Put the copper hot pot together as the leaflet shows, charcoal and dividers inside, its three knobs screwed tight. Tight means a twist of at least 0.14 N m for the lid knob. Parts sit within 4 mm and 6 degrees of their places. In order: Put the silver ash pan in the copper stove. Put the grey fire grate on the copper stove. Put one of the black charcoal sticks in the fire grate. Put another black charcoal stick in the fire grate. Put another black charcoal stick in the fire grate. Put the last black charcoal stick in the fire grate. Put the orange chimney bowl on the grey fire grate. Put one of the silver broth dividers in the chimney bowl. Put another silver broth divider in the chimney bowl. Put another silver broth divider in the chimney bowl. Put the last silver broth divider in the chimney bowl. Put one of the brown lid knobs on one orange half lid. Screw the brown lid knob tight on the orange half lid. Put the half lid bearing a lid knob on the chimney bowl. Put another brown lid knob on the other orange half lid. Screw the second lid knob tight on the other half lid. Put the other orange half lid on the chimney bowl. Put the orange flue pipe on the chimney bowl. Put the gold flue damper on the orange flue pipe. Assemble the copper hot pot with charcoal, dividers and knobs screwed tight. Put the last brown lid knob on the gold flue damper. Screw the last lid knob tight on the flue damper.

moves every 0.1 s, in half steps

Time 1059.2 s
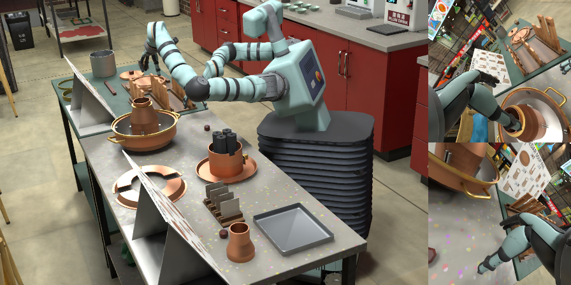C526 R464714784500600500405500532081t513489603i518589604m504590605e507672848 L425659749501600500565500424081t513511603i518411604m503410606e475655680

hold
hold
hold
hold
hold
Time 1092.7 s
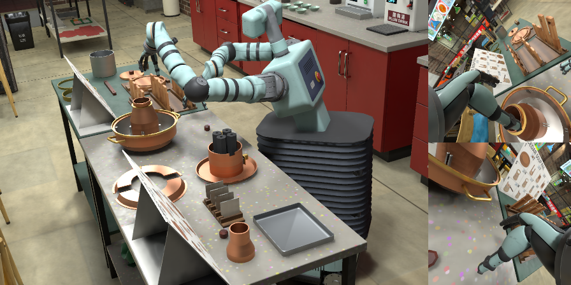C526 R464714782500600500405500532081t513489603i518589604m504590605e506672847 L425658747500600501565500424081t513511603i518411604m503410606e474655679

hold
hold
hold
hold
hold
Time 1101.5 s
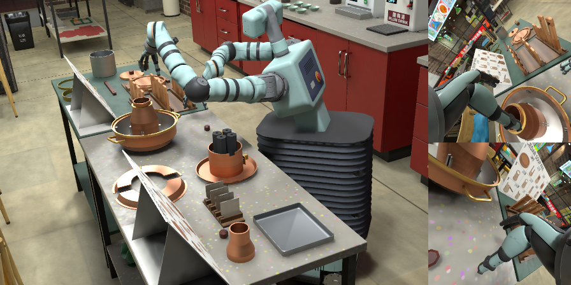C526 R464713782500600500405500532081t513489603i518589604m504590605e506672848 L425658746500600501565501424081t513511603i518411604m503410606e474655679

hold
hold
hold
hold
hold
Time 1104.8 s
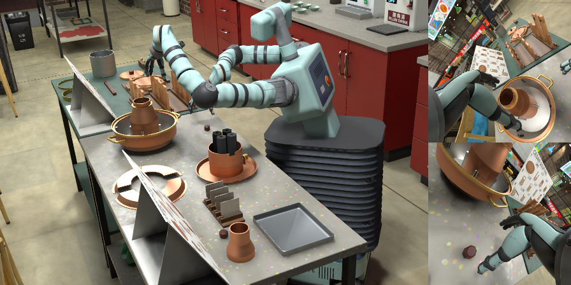C526 R471714767500600500405500532081t513489603i518589604m504590605e513672832 L432658731500600501565500424081t513511603i518411604m503410606e481655664

hold
hold
hold
L504496499
hold
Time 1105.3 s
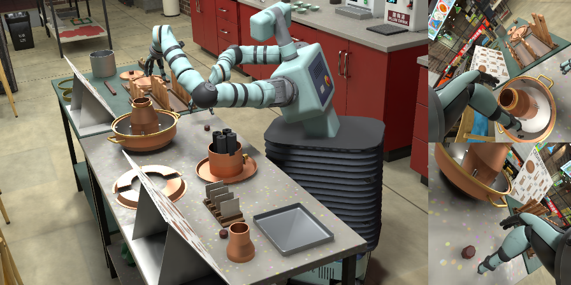C526 R471714768500600500405500532081t513489603i518589604m504590605e513672832 L432659732501600501565500424081t513511603i518411604m503410606e481655664

hold
B506494500
B517484499
B525476498
B527474498
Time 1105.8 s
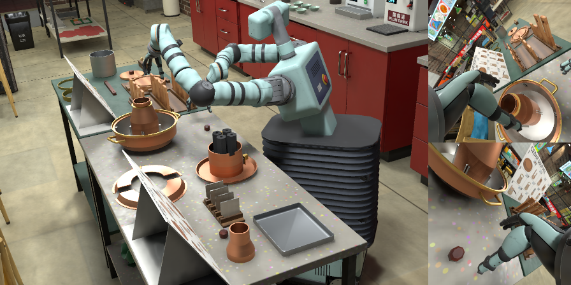C526 R468714773500600501405500532081t513489603i518589604m504590605e510673841 L430658737500600501565501424081t513511603i518411604m503410606e477656673

B522480499
B511490500
hold
hold
hold
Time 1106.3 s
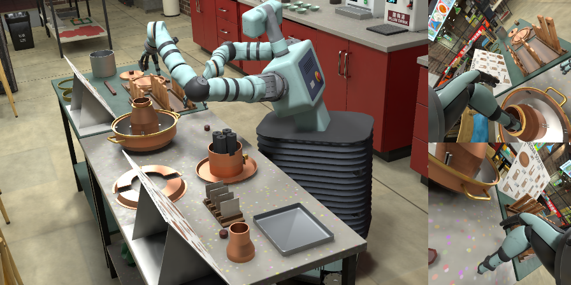C526 R464713783500600500405500532081t513489603i518589604m504590605e506672848 L426658747500600501564501424081t513511603i518411604m503410606e474655680

hold
hold
hold
hold
hold
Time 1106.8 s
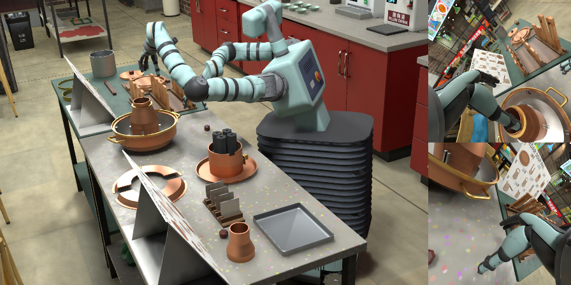C526 R464714784500600500405500532081t513489603i518589604m504590605e506672848 L425659748501600501564500423081t513511603i518411604m503410606e474655680

hold
hold
hold
hold
hold
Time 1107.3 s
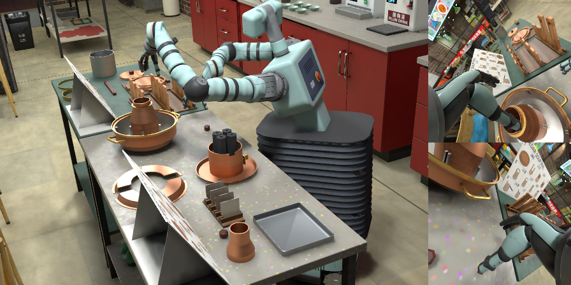C526 R464714784500600500405500532081t513489603i518589604m504590605e506672848 L425659748501600501564500423081t513511603i518411604m503410606e474656680

hold
hold
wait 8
B499501500
B492507500
B482517501
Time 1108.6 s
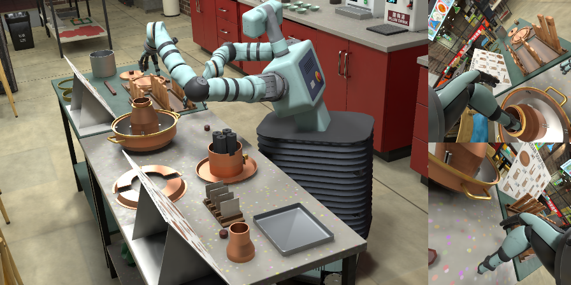C526 R464715783500600499405501532081t513489603i518589604m504590605e507672846 L425659748501600500564499423081t513511603i518411604m503410606e475656678

B475523501
B475523501
B482516501
hold
hold
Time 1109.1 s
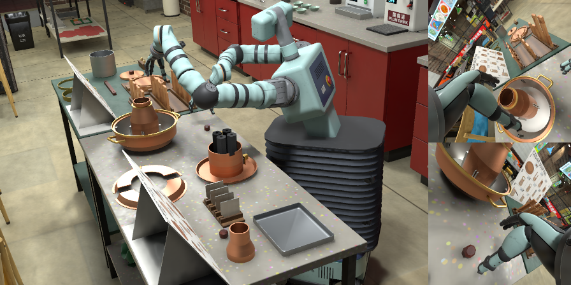C526 R471713768500600501405499532081t513489603i518589604m504590605e513672834 L432658732500600501565501424081t513511603i518411604m503410606e481656666

hold
hold
hold
hold
hold
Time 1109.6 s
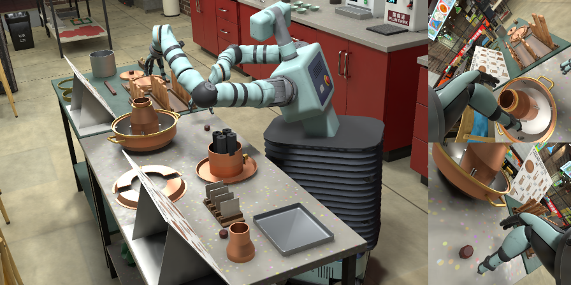C526 R471714769500600500405500532081t513489603i518589604m504590605e512672834 L432658733500600501565500424081t513511603i518411604m503410606e481655666

hold
hold
hold
hold
hold
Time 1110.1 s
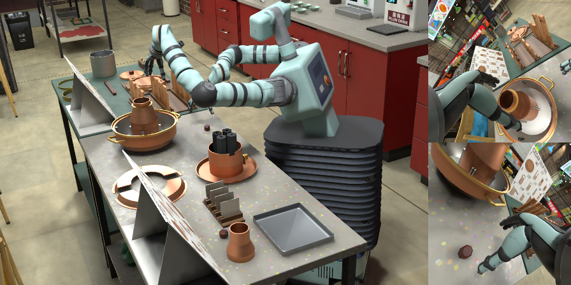C526 R470714769500600500405500532081t513489603i518589604m504590605e513672834 L431659734501600501565500424081t513511603i518411604m503410606e481655666

hold
B504497500
B514489501
B523480501
B527477501
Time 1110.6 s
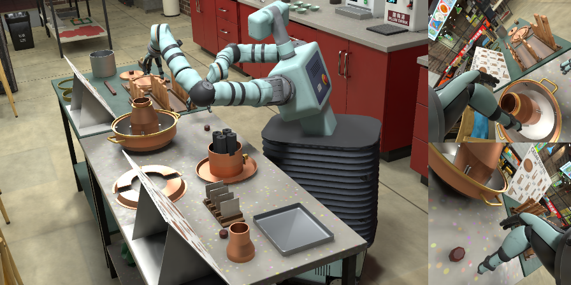C526 R468713772500600501405500532081t513489603i518589604m504590605e509672841 L430658737500600501565501424081t513511603i518411604m503410606e477656673

B523482501
B511491500
hold
hold
hold
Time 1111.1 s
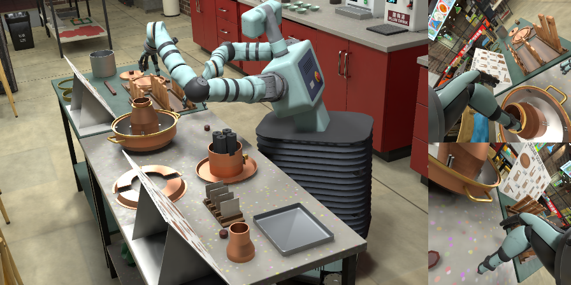C526 R464713781500600500405500532081t513489603i518589604m504590605e505672847 L425658745500600501565501424081t513511603i518411604m503410606e475655678

hold
hold
hold
hold
hold
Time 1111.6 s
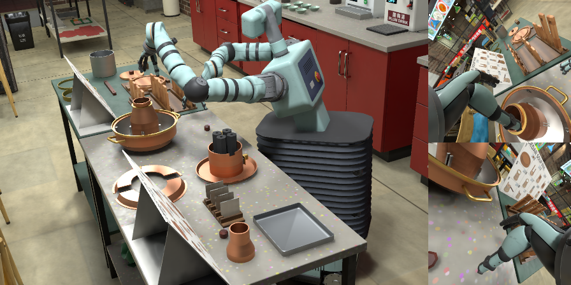C526 R463714782500600500405500532081t513489603i518589604m504590605e505672847 L424659747501600501565500424081t513511603i518411604m503410606e474655679

hold
hold
hold
hold
hold
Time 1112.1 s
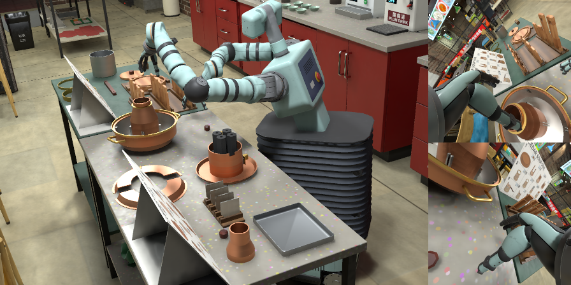C526 R463714782500600500405500532081t513489603i518589604m504590605e505672847 L424659747501600501565500424081t513511603i518411604m503410606e474656679

hold
hold
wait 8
B495505500
B485514499
B477522499
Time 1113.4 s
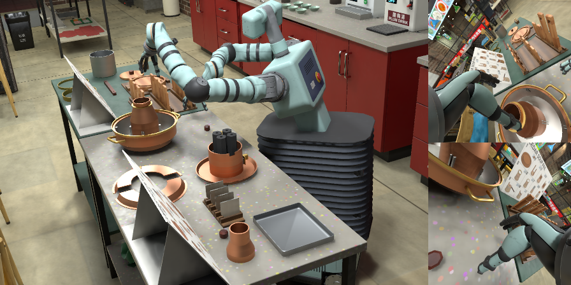C526 R464715780500600499405501532081t513489603i518589604m504590605e507672843 L425659745501600500565499424081t513511603i518411604m503410606e476656675

B476524499
B482518499
hold
hold
hold
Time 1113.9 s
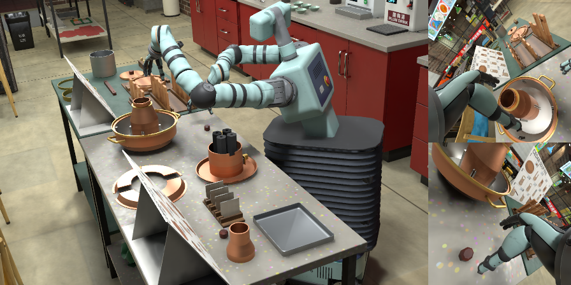C526 R469714768500600500405500532081t513489603i518589604m504590605e512673835 L431658733500600501565501424081t513511603i518411604m503410606e479656667

hold
hold
hold
hold
hold
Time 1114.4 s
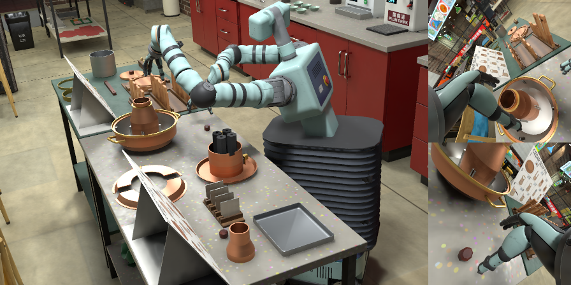C526 R469714769500600500405500532081t513489603i518589604m504590605e511672834 L430659733500600501565500424081t513511603i518411604m503410606e479656666

hold
hold
hold
hold
hold
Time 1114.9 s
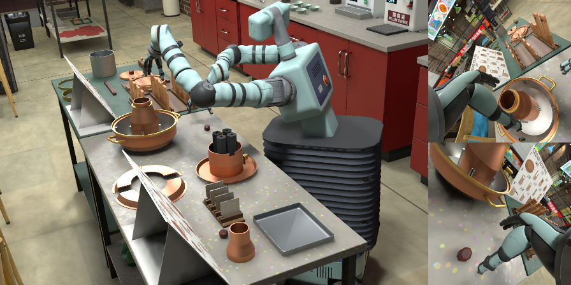C526 R469714769500600500405500532081t513489603i518589604m504590605e511672834 L430659734500600501565500424081t513511603i518411604m503410606e479655666

B503496500
B512487499
B520477499
B522474498
B518479498
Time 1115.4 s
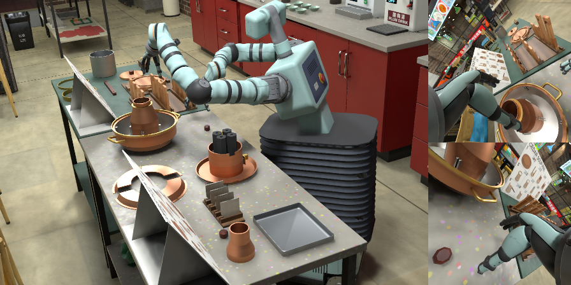C526 R465714781500600500405500533081t513489603i518589604m504590605e508673846 L426659746501600500564500423081t513511603i518411604m503410606e475656678

B509490499
hold
hold
hold
hold
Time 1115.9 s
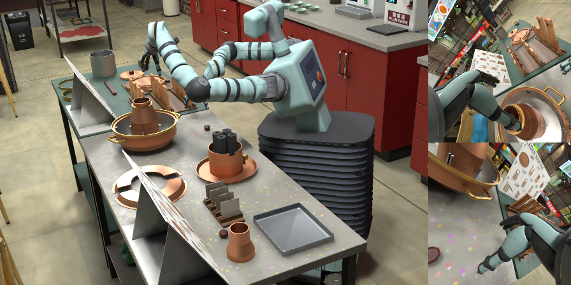C526 R465714783500600500405500533081t513489603i518589604m504590605e507672848 L426658747500600501564501423081t513511603i518411604m503410606e475655680

hold
hold
hold
hold
hold
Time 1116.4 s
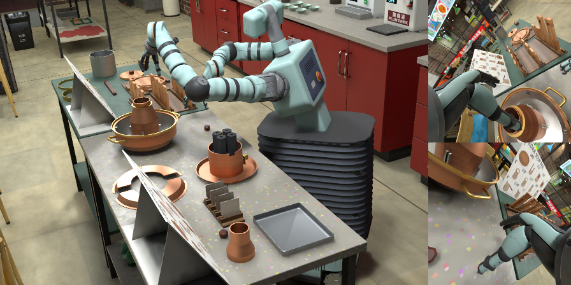C526 R465714783500600500405500533081t513489603i518589604m504590605e507672848 L426659748500600501564500423081t513511603i518411604m503410606e474655680

hold
hold
hold
hold
hold
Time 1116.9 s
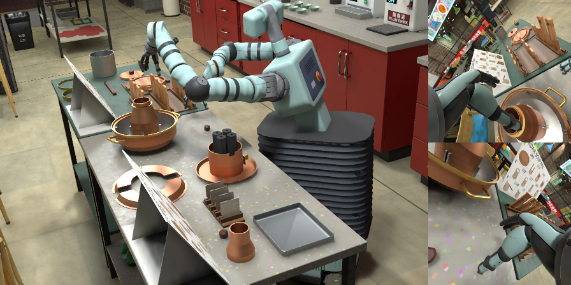C526 R465714784500600500405500533081t513489603i518589604m504590605e507672848 L426659749501600501564500423081t513511603i518411604m503410606e474656680

hold
hold
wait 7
B497504500
B489514501
B481524501
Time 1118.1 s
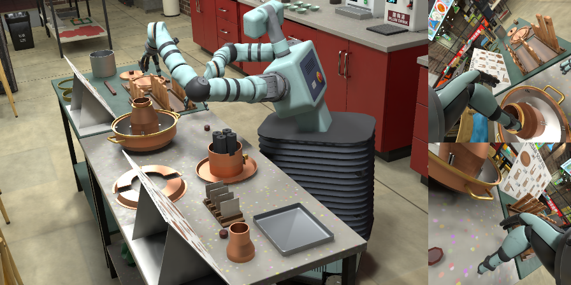C526 R466714780500600499405501533081t513489603i518589604m504590605e508672845 L427659745501600500564499423081t513511603i518411604m503410606e476656677

B478528502
B482524502
B490513501
hold
hold
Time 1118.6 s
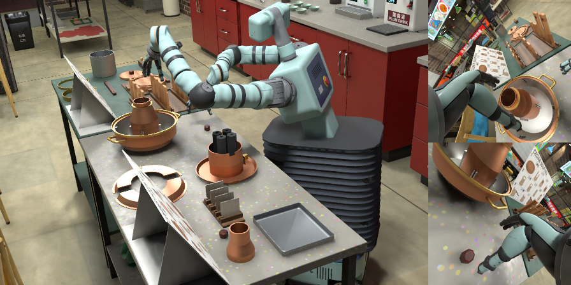C526 R469714767500600500405500532081t513489603i518589604m504590605e511673833 L430659732501600501565500424081t513511603i518411604m503410606e478656665

hold
hold
hold
hold
hold
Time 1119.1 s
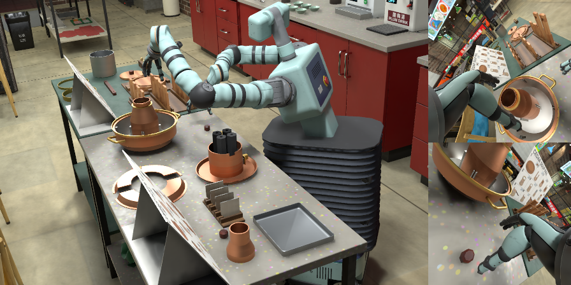C526 R469714767500600500405500532081t513489603i518589604m504590605e511672833 L430659732500600501565500424081t513511603i518411604m503410606e479656665

hold
hold
hold
hold
hold
hold
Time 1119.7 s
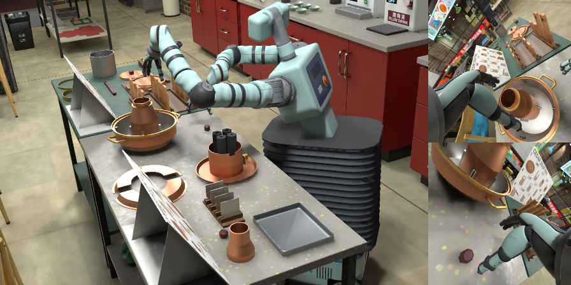C526 R469714768500600500405500532081t513489603i518589604m504590605e511672833 L430659733501600501565500424081t513511603i518411604m503410606e479656665

B505494500
B515483500
B522475500
B523474499
B517481499
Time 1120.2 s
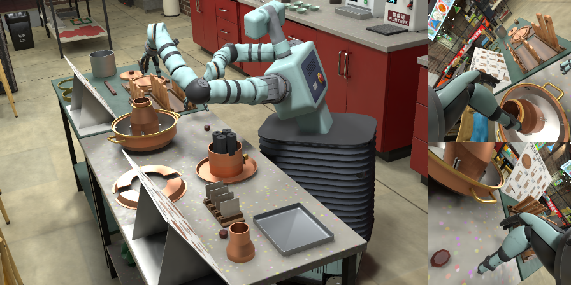C526 R464715781500600499405501532081t513489603i518589604m504590605e507673845 L425659746501600500564499424081t513511603i518411604m503410606e474656677

hold
hold
hold
hold
hold
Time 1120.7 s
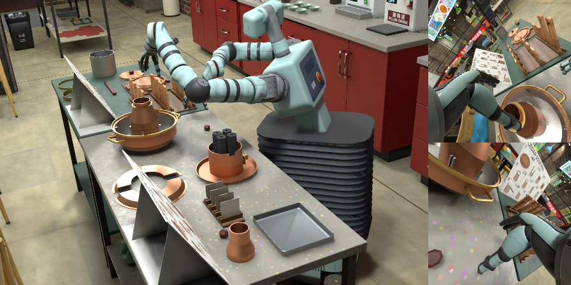C526 R464714781500600500405500532081t513489603i518589604m504590605e506672847 L425658746500600501565501424081t513511603i518411604m503410606e474655679

hold
hold
hold
hold
hold
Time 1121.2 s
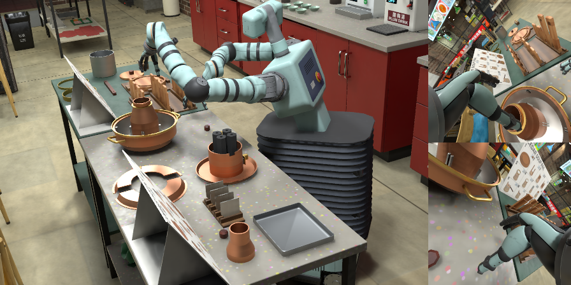C526 R464714782500600500405500532081t513489603i518589604m504590605e506672847 L425659747500600501564500424081t513511603i518411604m503410606e474655679

hold
hold
hold
hold
hold
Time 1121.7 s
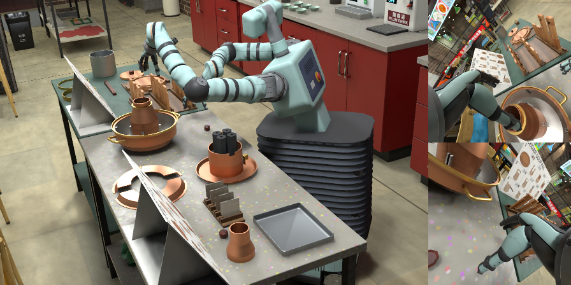C526 R464714782500600500405500532081t513489603i518589604m504590605e506672847 L425659747501600501564500424081t513511603i518411604m503410606e474656679

hold
hold
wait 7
B496505500
B487514499
B479523499
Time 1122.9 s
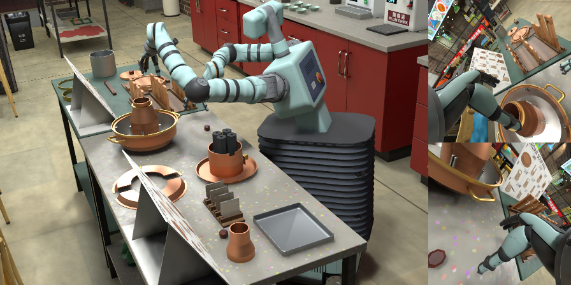C526 R465715778500600499405501532081t513489603i518589604m504590605e507672843 L426659744501600500564499423081t513511603i518411604m503410606e475656675

B476527499
B480522499
B490511500
hold
hold
